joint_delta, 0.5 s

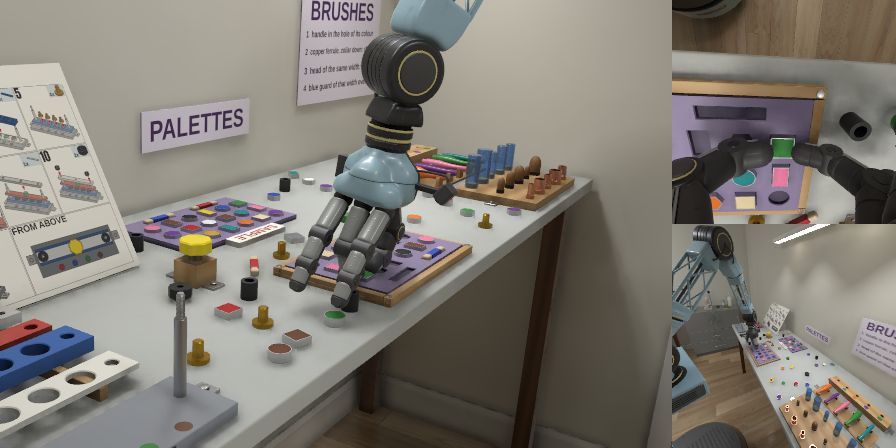R joints -12 37 10 116 -17 22 -36, 632 210 16, 10 3 -99, 32 95 6, 16, tips 0 -22 158, 30 115 164, 0 17 160, -30 115 164. Torso joints 450. Camera 489 1177 375, 18 -94 -29, -98 -21 6

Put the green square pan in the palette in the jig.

R503493504500502507498505t500498500i500502499m500504500r500502499
